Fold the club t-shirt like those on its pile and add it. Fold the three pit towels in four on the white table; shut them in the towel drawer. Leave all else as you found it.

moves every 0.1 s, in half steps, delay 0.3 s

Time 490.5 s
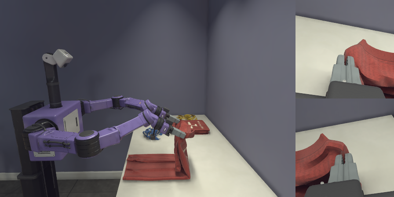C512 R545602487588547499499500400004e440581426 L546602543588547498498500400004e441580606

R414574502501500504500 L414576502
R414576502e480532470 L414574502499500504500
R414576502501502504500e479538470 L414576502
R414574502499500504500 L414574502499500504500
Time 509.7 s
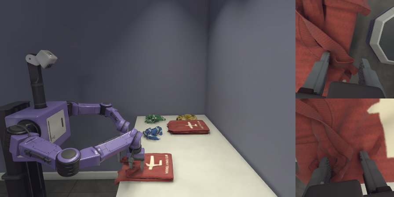C512 R480655496500598520600500498051e417602430 L457660530499598479400499501051e415595613

hold
hold
hold
R500500500500500500503
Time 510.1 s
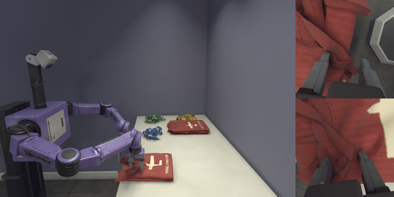C512 R480655496500598520600500498048e417602430 L457660530499598479400500501048e415595613

hold
R500500500500500500497 L500500500500500500503
R500500500500500500490 L502500500500500500494
L504500501
R500500500500500500493 L508500500500500500483
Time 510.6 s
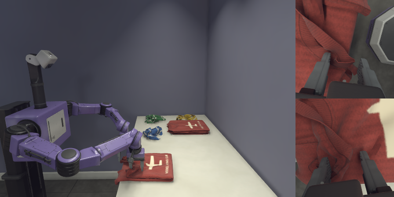C512 R480655496500598520600500498051e417602430 L457660530499598479400500501048e415595613

L512502499
R500500500500500500490 L512502499500500500474
L512500499
R500500500500500500492 L512500499500500500490
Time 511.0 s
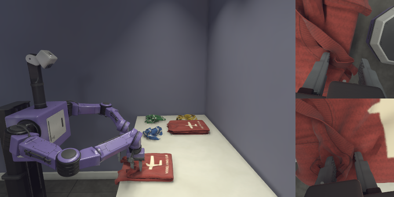C512 R480655496500598520600500498034e417602430 L458660530499598479400500501051e415595613

L513500501500500500490
R500500500500500500492 L513500501500500500494
L513500501
R500500500500500500495 L512500499500500500495
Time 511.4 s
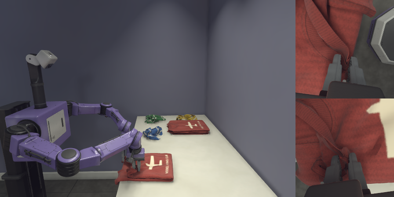C512 R480655496500598520600500498016e417602430 L460660530499598479400500501015e416595611

L510500500
hold
hold
L502502500
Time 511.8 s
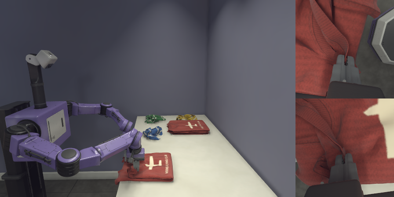C512 R480655496500598520600500498003e417602430 L462660530499598479400500501004e416595611

hold
hold
hold
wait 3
R498488500501502494500 L502496500501500494500
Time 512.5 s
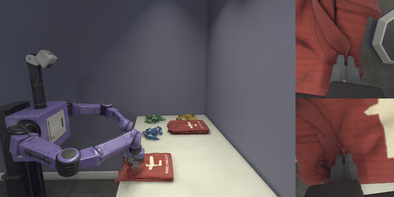C512 R480655496500598520600500498003e417602430 L463660530499598479400499501004e416595610

R494474501501502487500 L502490500499498488500e491504514
R485462499499504480500 L500482502499496478500
R473456500500506473500 L495478503499496471500
R463464501499506471500e474496444 L493478504501494469500
R453474503501506469500e471504445 L488480503501494469500
R447486502499506471500e470508450 L486482503499494469500
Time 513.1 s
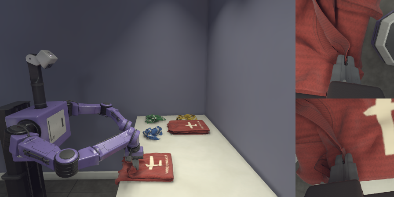C512 R480652496505598521600496497003e416601426 L463659530503598479400503501004e415595612

R441492504499506471500 L482484504499494471500
R437494505499506471500 L481488505499494471500
R438498507499506471500 L479492505499494471500
R439510504499506471500 L479498507499494469500
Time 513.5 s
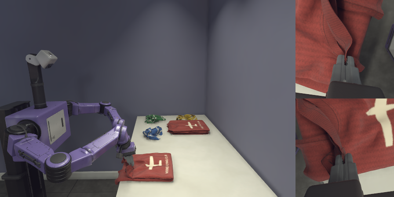C512 R472647497524595520597477493003e411601417 L462655531523595480403523497004e413594617

R446522505501506471500e472524476 L479502505499494469500
R451534503499506471500e473534480 L481506505499494471500
R458540504500506473500 L482508504500494473500
R466538504499504478500 L484508504499496478500
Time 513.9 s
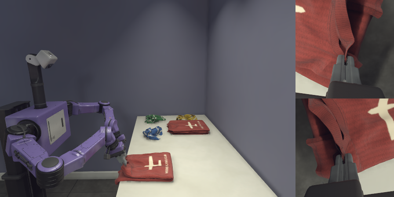C512 R462646497540590518591461490003e407601411 L458654532540590480408539494003e410594621

R476528504500502484500 L488506503498498484500
R486516501
R494508499
hold
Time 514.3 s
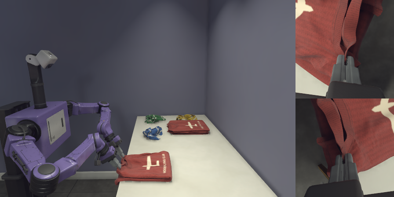C512 R455652498554582516584447487003e402607408 L455655532554582482416553491003e407596623

hold
hold
hold
hold
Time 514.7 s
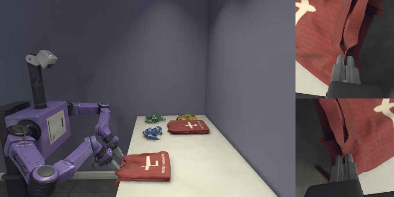C512 R453655498557580516582444487003e401608408 L455655532557580481418556490003e407597624

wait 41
R498498500500502498510 L500500500501498498510
R498498500499502496517 L498498500501498496517
R498498500501502496500 L498498500501498496500
R498500500501502496510 L496498501501498496510
R498500500501502496500 L498498500501498496500
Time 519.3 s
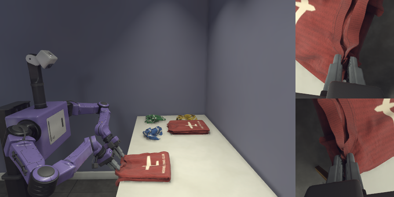C512 R453654498558580516582444486020e401608408 L455655532557580482418556490021e407597624

R496498499499502494505 L496498499501498494505e498510500
R489496498495502489500 L488494501502498489500e496512501
R479494497494502483509 L476490504504496483509e495516503
R468490495492504475500 L465488508506496474500
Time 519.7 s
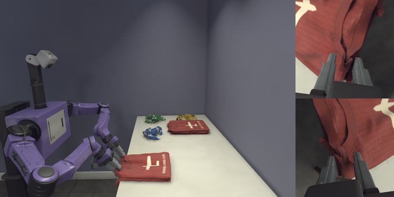C512 R453654498560578516580442485035e401609408 L454655533560578483420559489036e407597623

R459490493490506467510 L456488513509494467510
R462490495489506462500e488536511 L458488514509494461500
R466492496488506460511 L464492513511494458510
R474500496488506458500 L474498512511494458500
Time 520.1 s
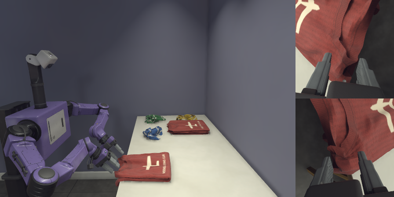C512 R450654498566574513575435486044e401610408 L451654533566574485425565489044e406600624

R481508496488504458510e499530521 L480508511511496458511
R485520497486504458500e508522525 L484518510511496458500e503542477
R487528497486504460511e516516531 L486528511511496458510e508536471
R487536499486504460500e524512540 L488536511513498458500e514530464
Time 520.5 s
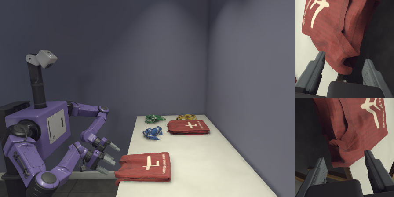C512 R444653497583555505555417489075e399616410 L444653536583555492444583492075e405605622

R489540498486502460504e532506548 L490542511513498460505e520524456
R491536498490502467500e530502546 L492538508511498467500e521518458
R494528499492500475500e523502538 L494530508507498476500e516512465
Re513500521
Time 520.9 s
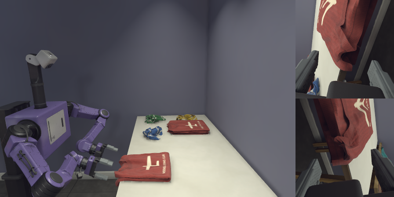C512 R441657496594534499534406495090e401619415 L442657538594534497466594497091e406611618

R498508500 L499508502503500493500
R500504500500500498500 L500502500
R500502500
hold
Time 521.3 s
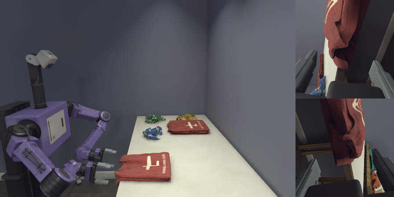C512 R441662496598521498521402499090e405619421 L441662539598521499479598500090e409614612

hold
R511502502 L510504498
R525506502e517482512 L524506496e518482488
R542512504e530468522 L542512494e531466476
R555516505e540456530 L554514495499500502500e537454466
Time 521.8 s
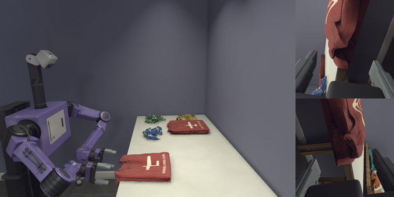C512 R440662496598520498520402499090e405620422 L441662539598520499480598501090e409614611

R563514504499500502500e541448533 L563514495e539448464
R564510501e541442533 L565508497e538444462
R566504501e539438534 L567504498e536440461
R564500499e535440533 L565500497e531440460
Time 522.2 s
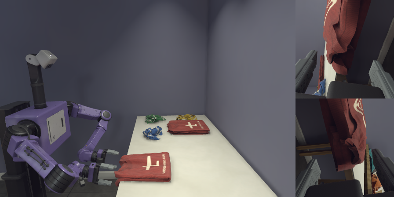C512 R446664497598520498520402499090e409615424 L447664538598520498480598501090e413610608

R553498500e527448528 L553498498e525448465
R539498499500500502495e520458522 L539496499500500500494e518460471
R520494499e514468517 L521492501e510470481
R506488499500500500494e509474510 L504488501500500500494e508476490
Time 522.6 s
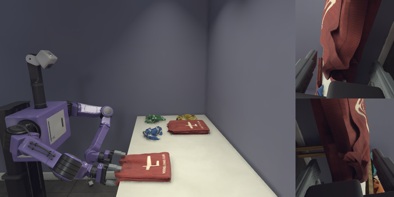C512 R457665497598521498521402500090e416606430 L458665537598521498479598500090e419600601

R490486500e506480507 L490486500e506480492
R480486501500500500492e505486505 L479486499500500502494e503482495
R478488501501500504494 L477490499501500504500e502488500
R480492501500500508493 L480494501500500508491e500488502
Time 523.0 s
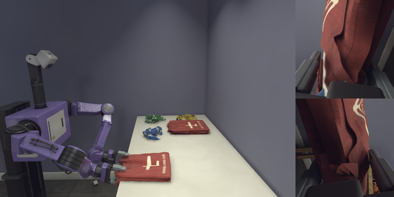C512 R462664497598521498521402500079e419600433 L463664537598521498479598500078e422595598

R488496501499500515500 L488496501499500515500
R494498499501500522489 L496498501501500522491
R500498500500500527500 L500500500500500527500
R502500500501500529490 L502500500501500529489
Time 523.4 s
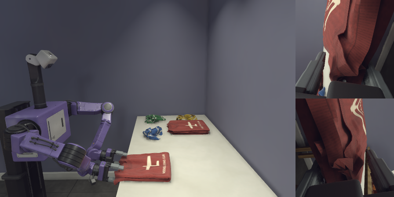C512 R459662497597522498522402500073e419597434 L460662537597522498478597500063e422592597

R502502500501500529490 L500500500501500529500
R500502500501500529490 L498502500501500529490
R494502501502500524490 L494502499500500525490
R490500502501500520490 L492500500501500520490
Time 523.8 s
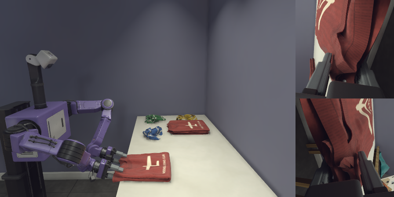C512 R458662497593536498536407500044e420592432 L459662537593536498464593500044e422585598

R488498501501500512490 L490498500501500514490
R490496500499500506490 L490496500500500508490
R494496499500500502490 L494496499500500502490
R496498499500500502496 L498498499500500500497
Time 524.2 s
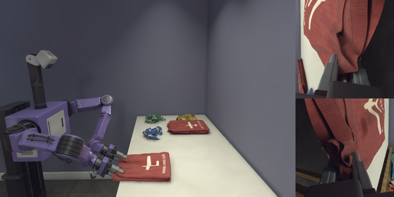C512 R458662497587549498549413499025e419586431 L458662537587549498451587501024e422579599

hold
R500500498500500500493 L500500500500500500495
hold
R498500500500502500494 L498500500500500500495
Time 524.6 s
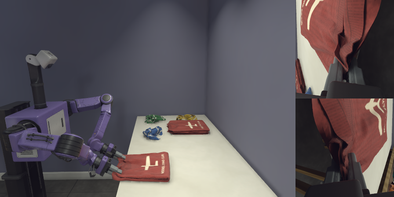C512 R456662497586551499551414499014e419585430 L457662537586552498448586501012e421577600

R498500500499502502494 L498500500500500500495
R498500500499500502494
hold
hold
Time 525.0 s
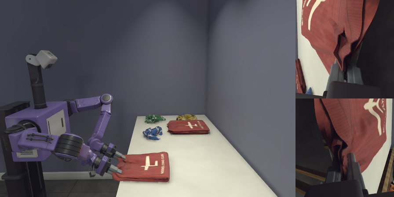C512 R456661497586551498551414499011e419585430 L457661537586551498449586501009e421577600

hold
hold
R506484499502500500500 L504482499
R512464499 L510462500
R520438499501500498500e491464481 L520436499500500500500
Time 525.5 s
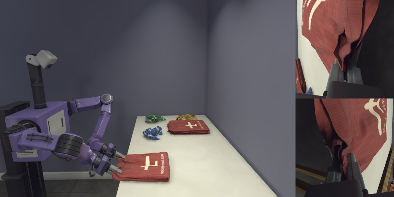C512 R456661497586552498552414499011e419585430 L457661537586551498449586501009e421577600

R529418501e489454478 L529420499e481446525
R535408500e486448475 L537408499500500498500e476442528
R539404499499500496500e484444475 L539404499501500496500e475442524
R542404496e480446478 L541404499e474444521
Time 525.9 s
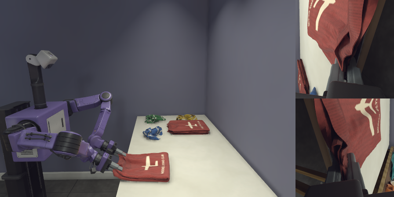C512 R458655497586551499551414499011e419581428 L459655537586552498448586501008e420573601

R544406496e480450476 L545406498
R544406496 L547406497500500498500
R544406496 L547406497
R542404496501500498500 L545406498500500498500
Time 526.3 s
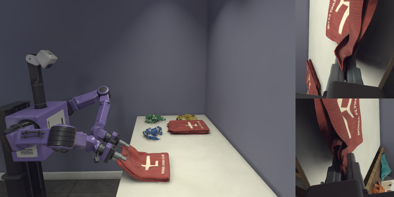C512 R464641497587550498550413499011e416572424 L465641537586551498449586501008e416564606

R542404496 L541406499e471462515
R538404497 L539404499e471466515
R534402496500500498500 L534402498500500498500e471466515
R530402497 L533400498e472466511
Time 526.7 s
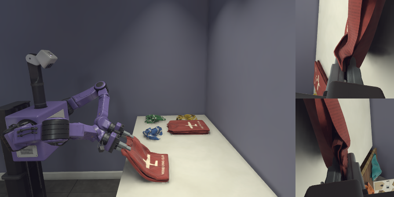C512 R472624496587549499549413499011e412564421 L473624537587550499450587501008e412555608

R526400498500500498500 L527400500499500496500e473466508
R524400498 L525398500e473468508
R522398497500500498500 L522398499e475470506
R520398497 L520398499e476472504
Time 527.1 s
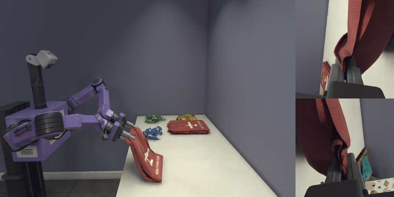C512 R478608495587549498549413499011e408557419 L479608536587550498450587501008e407549611

R518398498 L518398500e478474501
R516398498500500498500 L516398500501500498500
R514396499e484474504 L516398500
R514396499e487476505 L514396499
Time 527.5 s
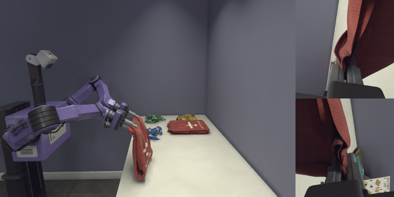C512 R482593495588548498548412499011e405552418 L483593536587549498451587501008e402544612

R512400499501500498500e487476507 L512400499500500498500
R508416498e489478507 L508416500
R506438499e491484506 L506438501
R502464500500500498500e495492505 L502464501500500498500
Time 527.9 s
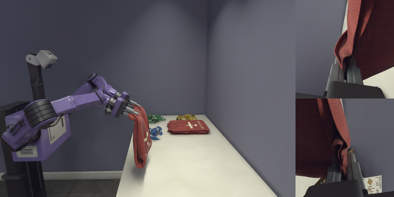C512 R485574495588548498548412499011e402547419 L486574536588548499452588501008e399540611

L502482500
R500494500
L500498500
hold
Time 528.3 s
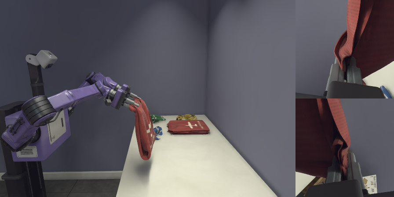C512 R485564495588547499547412498011e401544420 L487564536588548498452588501008e397537610

hold
hold
hold
hold
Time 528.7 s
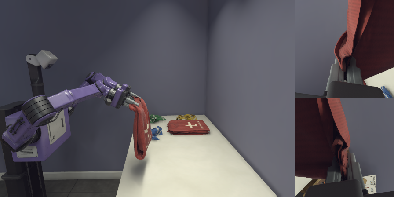C512 R486563495588547499547412499011e401544420 L487564536588547498453588501008e397537610

hold
hold
hold
hold
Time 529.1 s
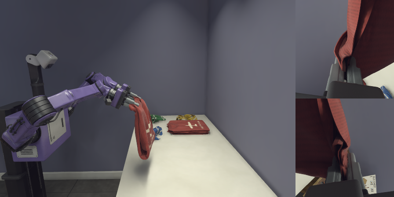C512 R486564495588547499547412499011e401544420 L487564536588547498453588501008e397537610

hold
hold
hold
hold
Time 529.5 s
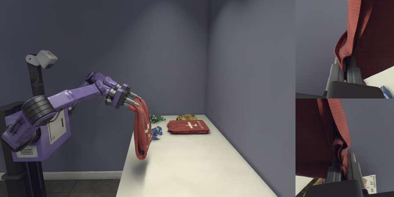C512 R486564495588547499547412499011e401544420 L487564536588547498453588501008e397537610

hold
hold
hold
B500500501
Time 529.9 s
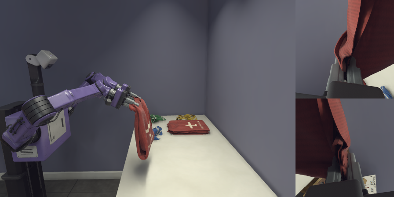C512 R486564495588547499547412499011e401544420 L487564536588547498453588501008e397537610

B500500506
B500500514
B500500523
L499500504 B500500532
